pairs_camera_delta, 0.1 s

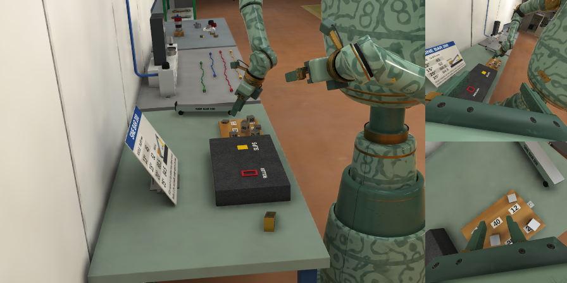R 83 -111 1776, -40 75 52, 39 -38 84, 44. L 229 -156 1149, -25 -2 97, 95 -20 24, 110. Base. Camera 674, -6 -92 -39

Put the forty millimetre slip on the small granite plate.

R: position x=+26 y=-17 z=-30 rotation rx=-0.6 ry=+1.2 rz=-1.4 | L: position x=+0 y=+0 z=+0 | base forward=+0 left=+0 turn_left=+0.0
